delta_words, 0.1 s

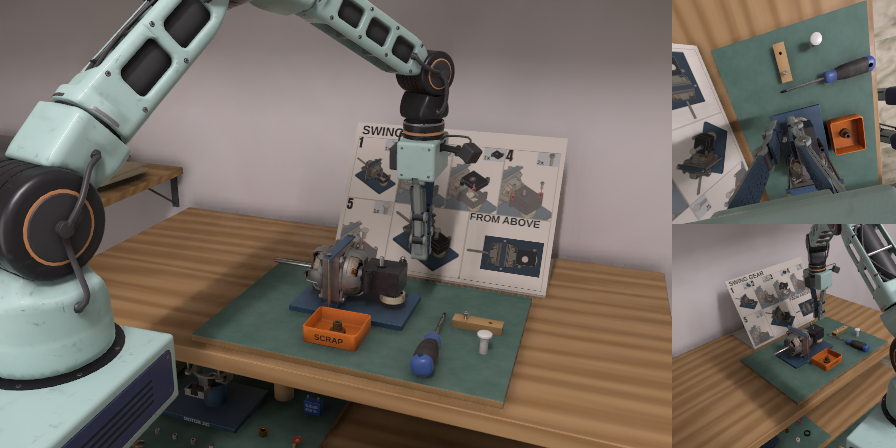R 141 400 1012, 3 100 1, -37 2 -93, 14. Base. Camera 533, 0 34 94, 100 0 0

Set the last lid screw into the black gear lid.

R right 32 down 25 near 24 tipaway 0 B500500500
